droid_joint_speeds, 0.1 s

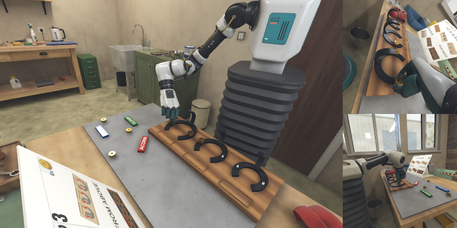R joints -8 38 118 59 -72 -33, 373 -283 56, 0 0 -100, 64 77 0, 15, tips 16 25 125, 15 65 126, 7 45 70, -10 42 62, -21 40 56. Torso joints 442. Base. Camera 910 48 447, -73 -46 -50, -55 83 5

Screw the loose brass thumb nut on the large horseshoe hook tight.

[0.00, 0.00, 0.00, 0.00, 0.00, 0.00, 0.87, -0.057, 0.029, 0.000, 0.054, -0.030, -0.001, 0.000, 0.000, 0.000, 0.000, 0.000, 0.000, 0.000, 0.000, 0.000, 0.000, 0.000, 0.000, 0.00]
